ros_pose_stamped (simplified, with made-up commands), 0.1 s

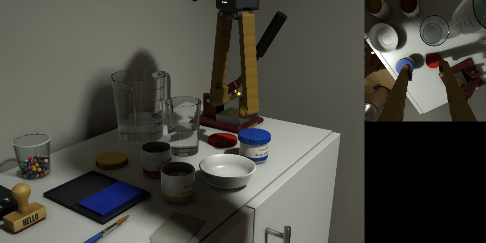R 854 248 100, 0 0 -100, 92 39 0, 80. Camera 30 462 353, 94 -12 -33, -13 -99 -1
pose: {position: {x: 0.8538, y: 0.2482, z: 0.1005}, orientation: {x: -0.553, y: -0.833, z: 0.001, w: 0.002}}
gripper: {position: 0.0804}

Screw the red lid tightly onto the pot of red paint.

pose: {position: {x: 0.8773, y: 0.2588, z: 0.0865}, orientation: {x: -0.397, y: -0.918, z: 0.000, w: -0.001}}
